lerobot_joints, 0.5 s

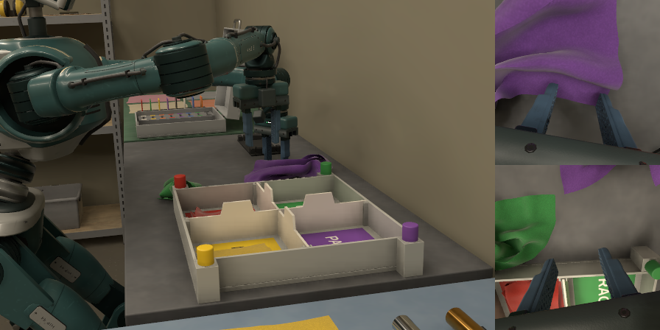R joints 101 36 -92 93 99 -94 -43, 487 -149 130, 1 1 -100, 98 18 1, 50. L joints 87 13 -91 62 88 -87 -96, 568 71 20, 0 1 -100, -58 82 1, 47. Torso joints 306. Base. Camera 232 -1376 401, 17 95 -25, 98 -19 -4
{"right_j1.pos": 101.1, "right_j2.pos": 35.5, "right_j3.pos": -91.5, "right_j4.pos": 92.8, "right_j5.pos": 99.4, "right_j6.pos": -93.7, "right_j7.pos": -42.9, "right_grip.pos": 45, "left_j1.pos": 86.9, "left_j2.pos": 13.4, "left_j3.pos": -91.1, "left_j4.pos": 62.0, "left_j5.pos": 88.0, "left_j6.pos": -87.4, "left_j7.pos": -95.9, "left_grip.pos": 42, "t1.pos": 306.3, "forward.pos": 0.0, "left.pos": 0.0, "turn_left.pos": 0.0}

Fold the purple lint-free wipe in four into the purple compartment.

{"right_j1.pos": 101.1, "right_j2.pos": 35.5, "right_j3.pos": -91.6, "right_j4.pos": 92.7, "right_j5.pos": 99.4, "right_j6.pos": -93.7, "right_j7.pos": -43.0, "right_grip.pos": 45, "left_j1.pos": 85.9, "left_j2.pos": 13.1, "left_j3.pos": -91.3, "left_j4.pos": 61.5, "left_j5.pos": 87.5, "left_j6.pos": -86.6, "left_j7.pos": -96.1, "left_grip.pos": 42, "t1.pos": 306.2, "forward.pos": 0.0, "left.pos": 0.0, "turn_left.pos": 0.0}
